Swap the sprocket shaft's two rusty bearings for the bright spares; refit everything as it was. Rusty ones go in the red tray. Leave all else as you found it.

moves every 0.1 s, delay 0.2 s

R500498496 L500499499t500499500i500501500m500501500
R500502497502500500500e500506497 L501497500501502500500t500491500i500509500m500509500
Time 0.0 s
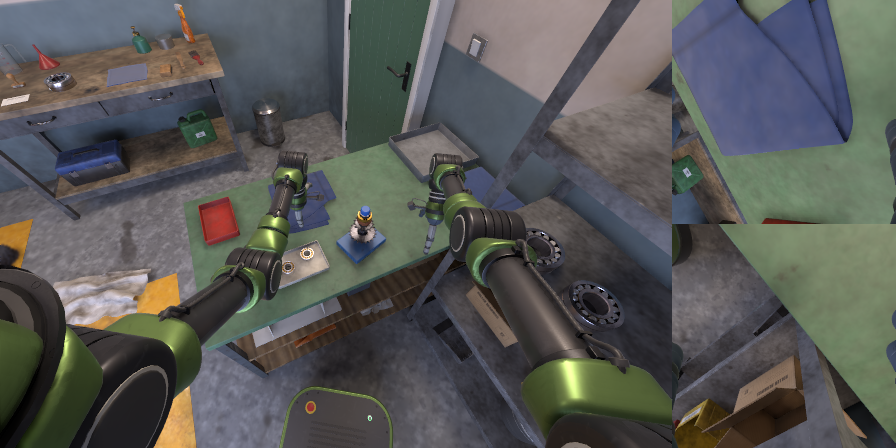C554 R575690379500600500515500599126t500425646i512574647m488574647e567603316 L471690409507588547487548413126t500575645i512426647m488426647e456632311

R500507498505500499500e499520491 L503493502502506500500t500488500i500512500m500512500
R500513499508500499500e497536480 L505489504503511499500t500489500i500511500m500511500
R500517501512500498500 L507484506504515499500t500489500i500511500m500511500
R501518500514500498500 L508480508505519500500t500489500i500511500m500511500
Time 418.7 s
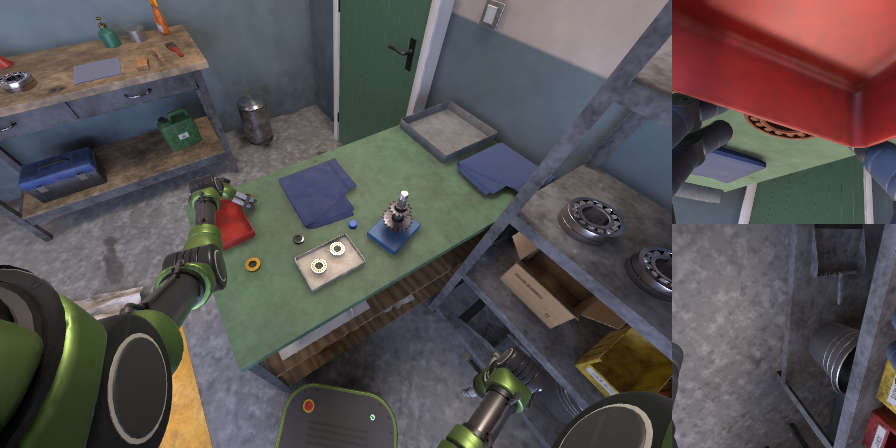C554 R608729278532591528569458558126t500425646i512574647m488574647e538653218 L412699425543582538424510564064t500542646i512460646m488460646e427630312

hold
L500491499
L500482499
L501476499
L501476498
L501483498
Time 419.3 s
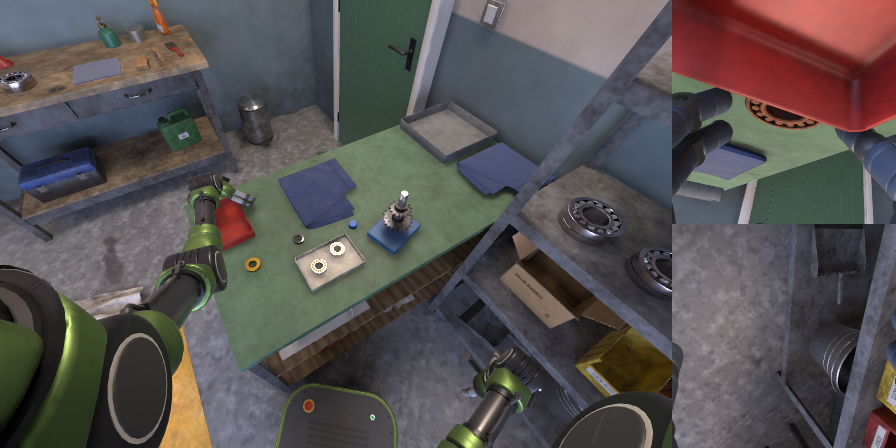C554 R608729278532591528569458558126t500425646i512574647m488574647e538653217 L412694425543582538424511564065t500542646i512460646m488460646e427631311

hold
hold
hold
hold
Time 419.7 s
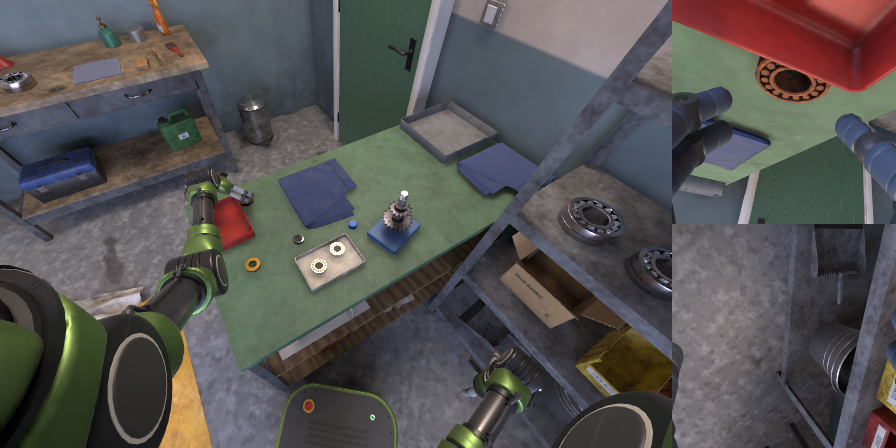C554 R608729278532591528569458558126t500425646i512574647m488574647e538653218 L412691424543582538424511564065t500542646i512460646m488460646e428632310

L500504499
L500511499
L500516499
L501517499
L501515499
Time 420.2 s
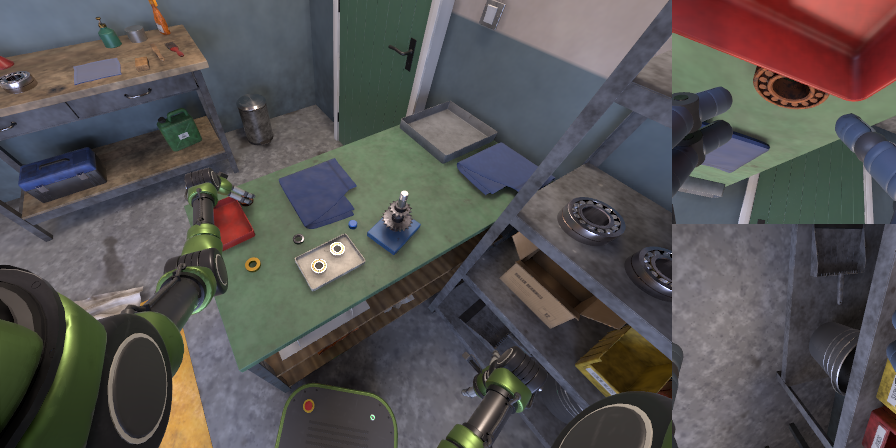C554 R608729278532591528569458558126t500425646i512574647m488574647e538653218 L412694425543582538424511564065t500542646i512460646m488460646e427631311

L501512499
hold
L500503499
hold
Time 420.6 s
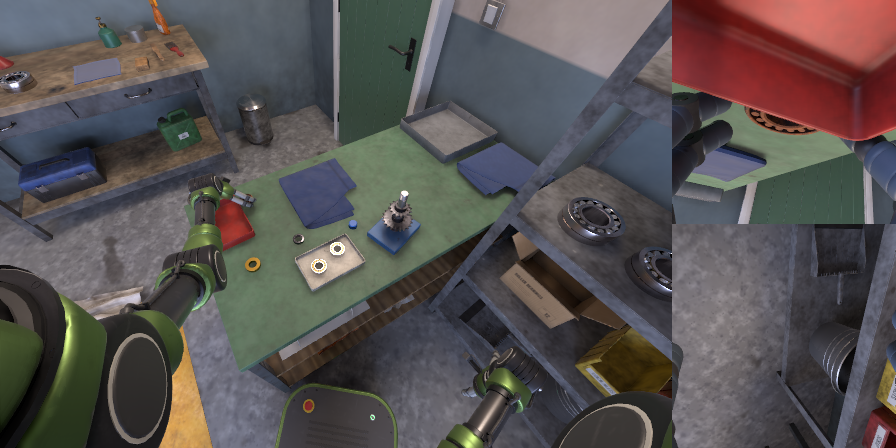C554 R608729278532591528569458558126t500425646i512574647m488574647e538653218 L412699425543582538424511564065t500542646i512460646m488460646e427630312

hold
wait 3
L501491499
L501482499
L501476499
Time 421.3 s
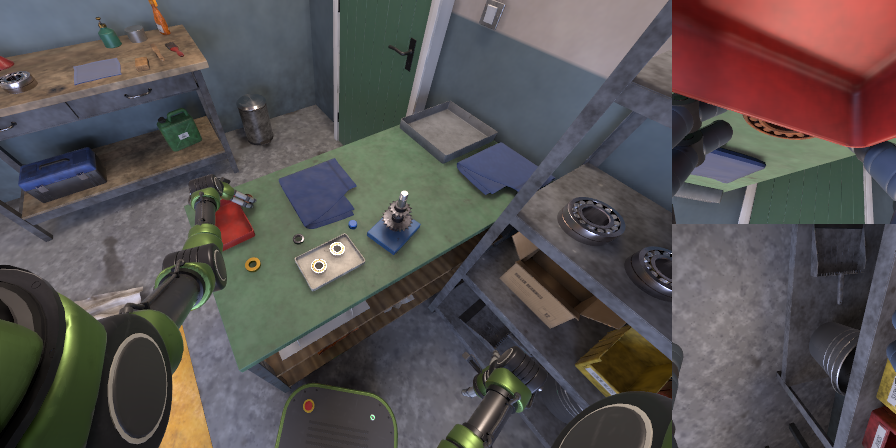C554 R608729278532591528569458558126t500425646i512574647m488574647e538653218 L412699425543582538424510564064t500542646i512460646m488460646e427630312

L501476498
L500483499
L500490499
hold
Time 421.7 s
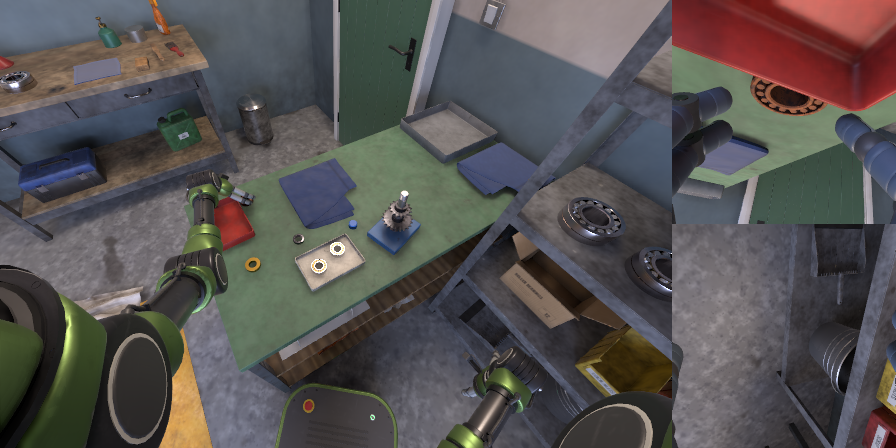C554 R608729278532591528569458558126t500425646i512574647m488574647e538653218 L412692424543582538424511564065t500542646i512460646m488460646e428631310

hold
hold
L501505499
L501511499
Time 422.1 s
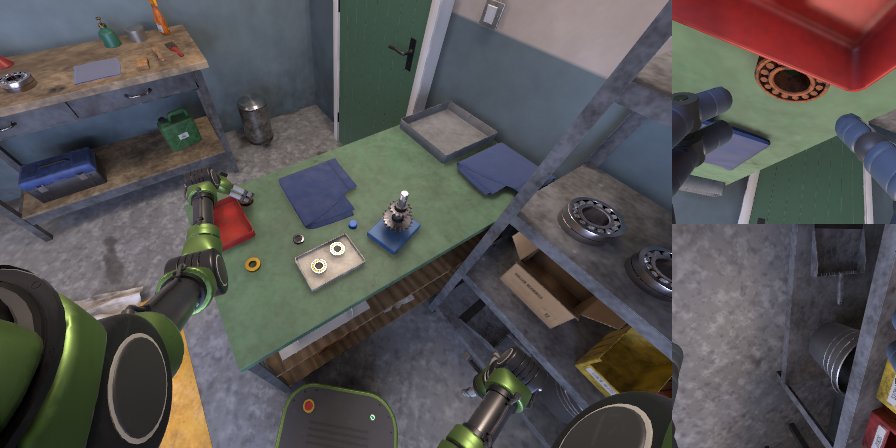C554 R608729278532591528569458558126t500425646i512574647m488574647e538653218 L412691424543582538424511564065t500542646i512460646m488460646e428631310

L501516499
L500516500
L500515499
L500512499
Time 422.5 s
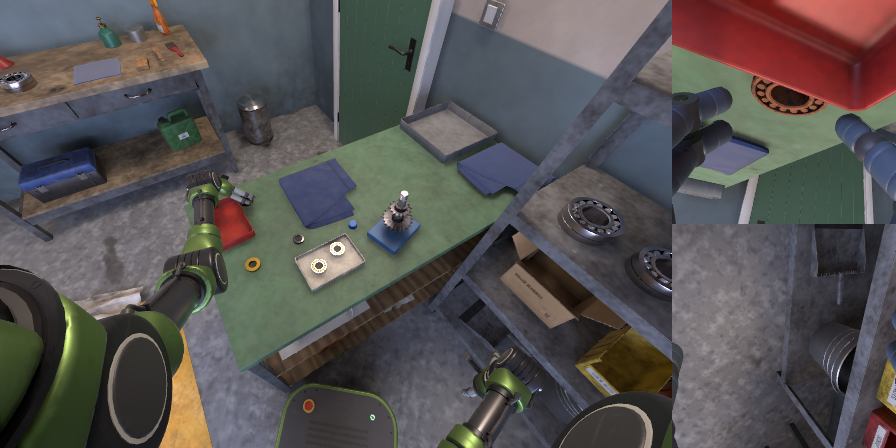C554 R608729278532591528569458558126t500425646i512574647m488574647e538653218 L412696425543582538424511564065t500542646i512460646m488460646e427630311

hold
hold
hold
L501499499
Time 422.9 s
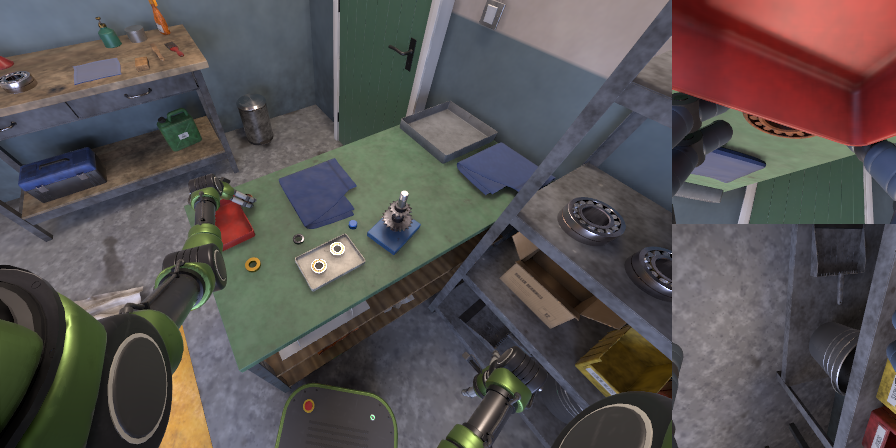C554 R608729278532591528569458558126t500425646i512574647m488574647e538653218 L412699425543582538424511564065t500542646i512460646m488460646e427630312

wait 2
L501491499
L500482499
L500476499
L500477498
L501483498
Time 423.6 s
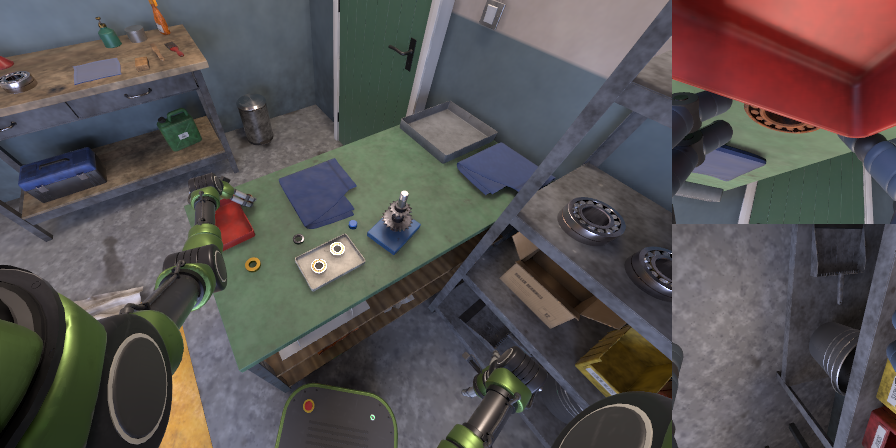C554 R608729278532591528569458558126t500425646i512574647m488574647e538653217 L412696425543582538424510564065t500542646i512460646m488460646e427631311

L501490499
hold
hold
L501505500
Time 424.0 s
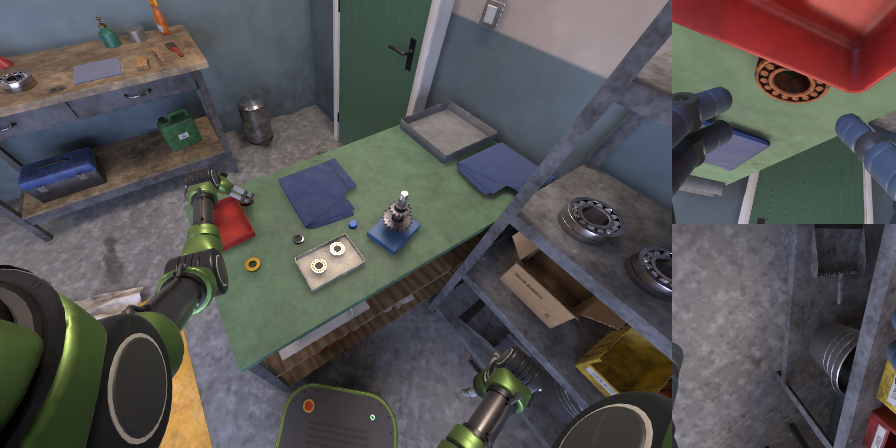C554 R608729278532591528569458558126t500425646i512574647m488574647e538653218 L412691425543582538424511564065t500542646i512460646m488460646e428631310

L501511501500500499500
L502516500
L501517500
L501516499
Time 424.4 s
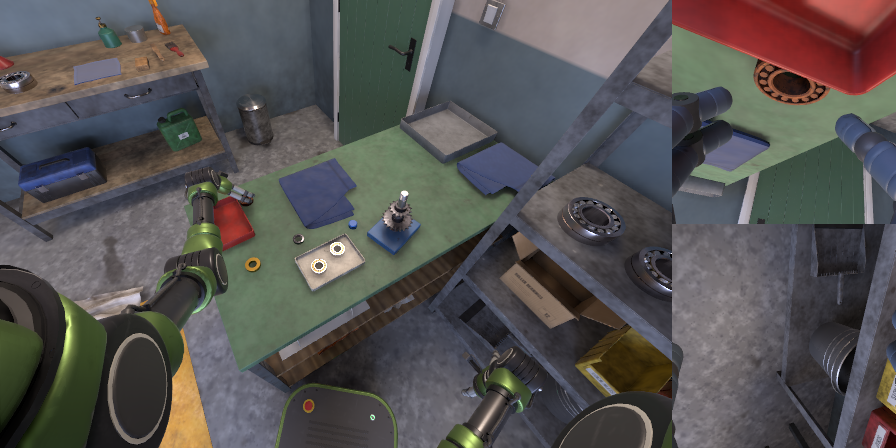C554 R608729278532591528569458558126t500425646i512574647m488574647e538653218 L413694425544582538424511564065t500542646i512460646m488460646e427630312

L500512499
L500507499
hold
hold
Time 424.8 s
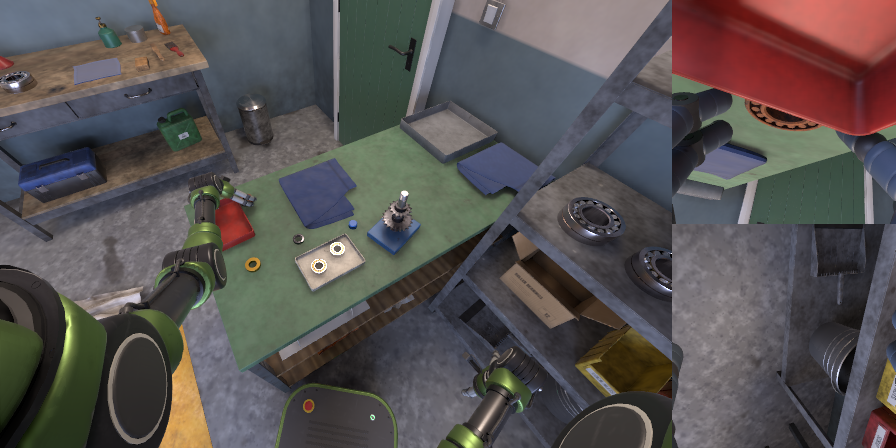C554 R608729278532591528569458558126t500425646i512574647m488574647e538653217 L413698425544582537424512564065t500542646i512460646m488460646e427629313

hold
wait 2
L501491499
L501483499
L501476499
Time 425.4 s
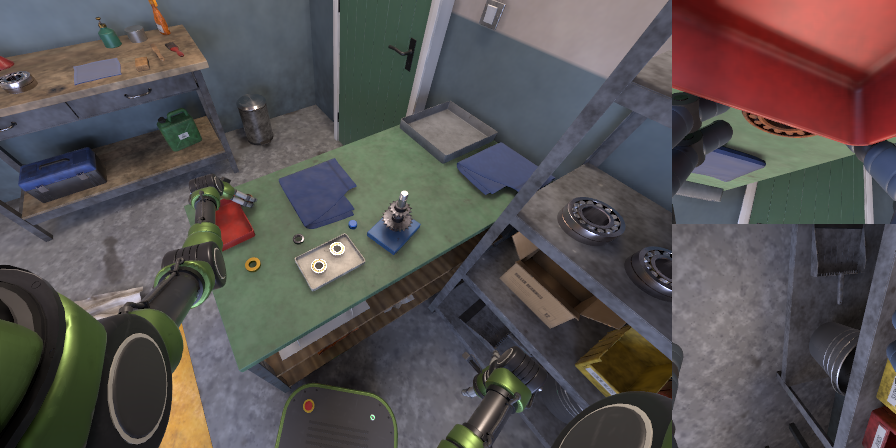C554 R608729278532591528569458558126t500425646i512574647m488574647e538653218 L413699425544582538424511564065t500542646i512460646m488460646e427629313

L501476499
L501482498
hold
hold
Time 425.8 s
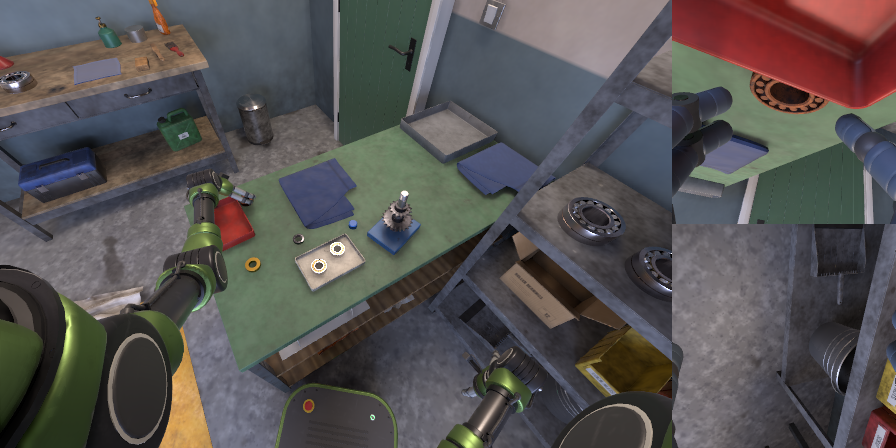C554 R608729278532591528569458558126t500425646i512574647m488574647e538653218 L413692425544582538424511564065t500542646i512460646m488460646e428631311

hold
hold
L499505499
L499511498
L499516498500500501500
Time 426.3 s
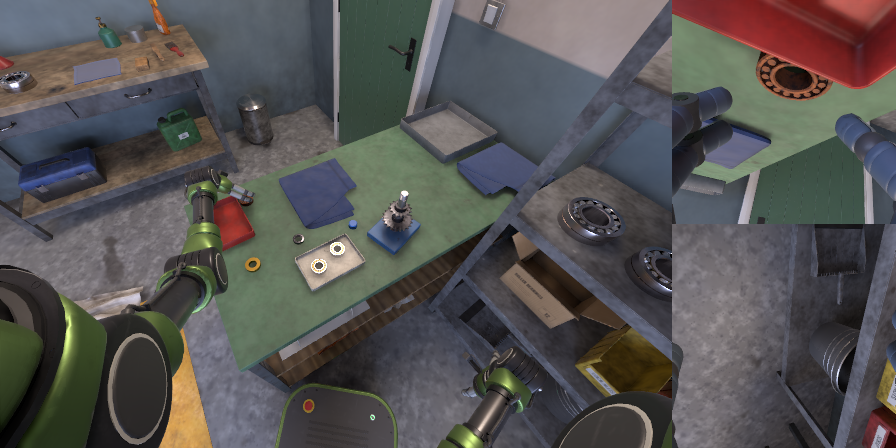C554 R608729278532591528569458558126t500425646i512574647m488574647e538653218 L413691425544582538424511564065t500542646i512460646m488460646e428631311

L500517498
L500515498
L500512499
L500507499
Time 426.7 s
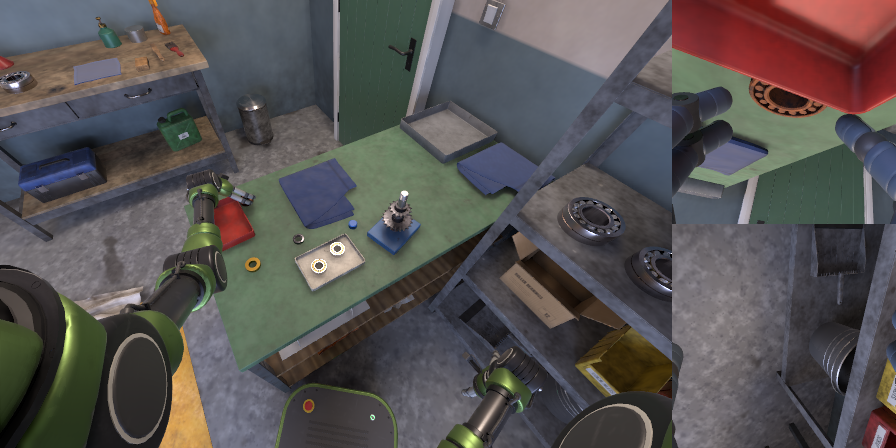C554 R608729278532591528569458558126t500425646i512574647m488574647e538653218 L413697425543582537424511564065t500542646i512460646m488460646e427630312

L500503499
hold
hold
L501491499
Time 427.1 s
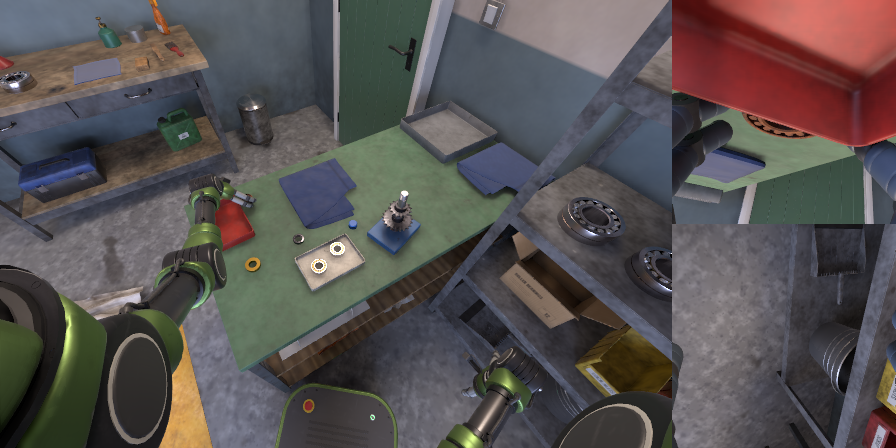C554 R608729278532591528569458558126t500425646i512574647m488574647e538653218 L412699425543582538424511564065t500542646i512460646m488460646e427629313

L501483499
L501476499
L501476498
L501483498
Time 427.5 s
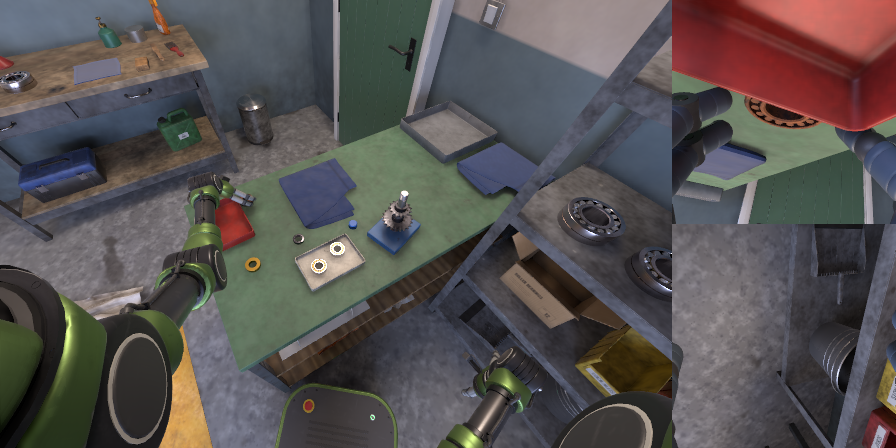C554 R608729278532591528569458558126t500425646i512574647m488574647e538653217 L412695425543582538424511564065t500542646i512460646m488460646e427630311

L500490499
hold
hold
hold
